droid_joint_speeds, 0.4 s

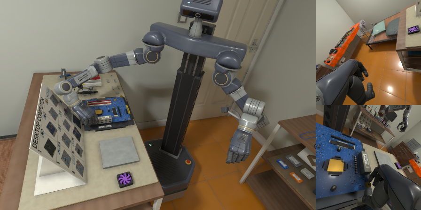R joints 62 68 -82 57 103 -95 -107, 460 -367 40, 0 0 -100, -18 98 0, 9, tips 17 30 106, 18 64 108, 7 44 75, -10 41 66, -22 40 59. L joints 82 55 -62 116 55 -91 13, 433 350 182, 0 0 -100, -100 1 0, 10, tips 18 -29 107, 17 -64 108, 6 -44 74, -10 -40 66, -22 -39 59. Torso joints 543. Base. Camera 1072 225 797, -77 -27 -58, -42 90 14

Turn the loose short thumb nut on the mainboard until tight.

[0.00, 0.00, 0.00, 0.00, 0.00, 0.00, 0.00, 1.00, 0.003, 0.014, -0.005, 0.003, -0.018, -0.006, 0.000, 0.000, -0.003, 0.000, 0.000, 0.000, 0.000, 0.000, 0.000, 0.00, 0.00, 0.00, 0.00, 0.00, 0.00, 0.00, 0.90, 0.000, 0.000, 0.000, 0.000, 0.000, 0.000, 0.000, 0.000, 0.000, 0.000, 0.000, 0.000, 0.000, 0.000, 0.000, 0.000, 0.000, 0.000, 0.000]
